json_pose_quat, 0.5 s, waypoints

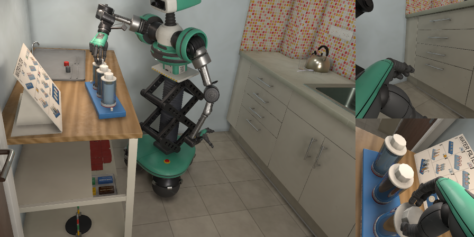R 542 26 1034, 3 0 -100, 80 60 2, 37, tips 19 18 125, 23 69 125, 6 73 125, -10 40 66, -21 39 60. L -112 350 508, -77 32 -55, 60 63 -48, 96, tips 15 12 123, 21 -106 124, 4 -106 125, -13 -107 122, -28 -104 102. Base. Camera 1288 1376 1532, -63 -62 -47, -74 66 12
{"right": {"position": [0.542, 0.026, 1.034], "rotation": [0.014, 0.447, 0.895, 0.006], "gripper": 0.037, "thumb": [0.019, 0.018, 0.125], "index": [0.023, 0.069, 0.125], "middle": [0.006, 0.073, 0.125], "ring": [-0.010, 0.040, 0.066], "little": [-0.021, 0.039, 0.060]}, "left": {"position": [-0.112, 0.350, 0.508], "rotation": [0.470, -0.424, -0.772, 0.054], "gripper": 0.096, "thumb": [0.015, 0.012, 0.123], "index": [0.021, -0.106, 0.124], "middle": [0.004, -0.106, 0.125], "ring": [-0.013, -0.107, 0.122], "little": [-0.028, -0.104, 0.102]}, "base": [0.000, 0.000, 0.000]}

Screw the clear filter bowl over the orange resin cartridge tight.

{"right": {"position": [0.546, 0.024, 1.033], "rotation": [0.012, 0.425, 0.905, 0.008], "gripper": 0.019, "thumb": [0.017, 0.036, 0.121], "index": [0.023, 0.061, 0.123], "middle": [0.006, 0.067, 0.123], "ring": [-0.010, 0.040, 0.063], "little": [-0.021, 0.039, 0.057]}}
